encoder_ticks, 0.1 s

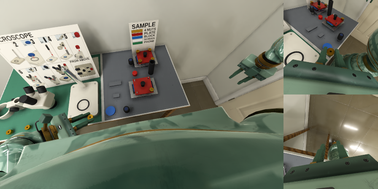R joints -21 59 36 108 109 -126 103, 301 -554 138, 1 0 -100, -87 -49 -1, 37. L joints -38 17 23 141 102 -86 141, 249 210 122, 42 -72 -56, -87 -50 0, 24. Torso joints 344. Base. Camera 121 -13 575, 39 -8 -92, -19 -98 0
1810,2717,2454,3272,3289,616,3225,37,1620,2241,2310,3651,3213,1070,3651,24,344,0,0,2048

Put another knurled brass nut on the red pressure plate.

1810,2717,2454,3273,3289,615,3226,37,1620,2241,2311,3650,3215,1070,3651,0,344,-5,-23,2048
